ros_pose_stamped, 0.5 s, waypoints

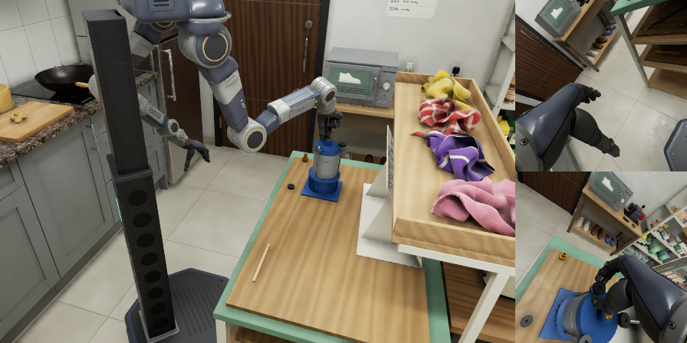R 573 -82 1029, -1 -1 -100, 83 55 -1, 27, tips 14 26 124, 24 67 125, 7 68 125, -10 42 58, -22 40 53. L 191 289 797, 0 0 -100, -96 -29 0, 96, tips 15 12 123, 21 -106 124, 4 -106 125, -13 -107 122, -28 -104 102. Base. Camera -230 -1092 1655, 39 75 -53, 89 -45 2
right_pose: {position: {x: 0.5733, y: -0.0819, z: 1.0292}, orientation: {x: -0.472, y: -0.882, z: 0.006, w: 0.001}}
right_gripper: {position: 0.0270}
right_thumb: {thumb_x: 0.0138, thumb_y: 0.0258, thumb_z: 0.1243}
right_index: {index_x: 0.0242, index_y: 0.0673, index_z: 0.1252}
right_middle: {middle_x: 0.0066, middle_y: 0.0683, middle_z: 0.1255}
right_ring: {ring_x: -0.0100, ring_y: 0.0416, ring_z: 0.0583}
right_little: {little_x: -0.0217, little_y: 0.0402, little_z: 0.0529}
left_pose: {position: {x: 0.1909, y: 0.2888, z: 0.7972}, orientation: {x: 0.805, y: -0.594, z: 0.000, w: 0.001}}
left_gripper: {position: 0.0960}
left_thumb: {thumb_x: 0.0150, thumb_y: 0.0120, thumb_z: 0.1231}
left_index: {index_x: 0.0211, index_y: -0.1057, index_z: 0.1242}
left_middle: {middle_x: 0.0040, middle_y: -0.1062, middle_z: 0.1253}
left_ring: {ring_x: -0.0126, ring_y: -0.1069, ring_z: 0.1215}
left_little: {little_x: -0.0282, little_y: -0.1044, little_z: 0.1022}
base: {forward: 0.0000, left: 0.0000, turn_left: 0.000}

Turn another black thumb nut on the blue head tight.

right_pose: {position: {x: 0.5740, y: -0.0809, z: 1.0304}, orientation: {x: 0.028, y: -1.000, z: -0.001, w: 0.001}}
right_gripper: {position: 0.0217}
right_thumb: {thumb_x: 0.0152, thumb_y: 0.0308, thumb_z: 0.1243}
right_index: {index_x: 0.0242, index_y: 0.0642, index_z: 0.1252}
right_middle: {middle_x: 0.0066, middle_y: 0.0633, middle_z: 0.1255}
right_ring: {ring_x: -0.0099, ring_y: 0.0404, ring_z: 0.0661}
right_little: {little_x: -0.0210, little_y: 0.0393, little_z: 0.0596}
left_pose: {position: {x: 0.1910, y: 0.2887, z: 0.7971}, orientation: {x: 0.805, y: -0.594, z: 0.001, w: 0.001}}
base: {forward: 0.0001, left: 0.0000, turn_left: 0.000}
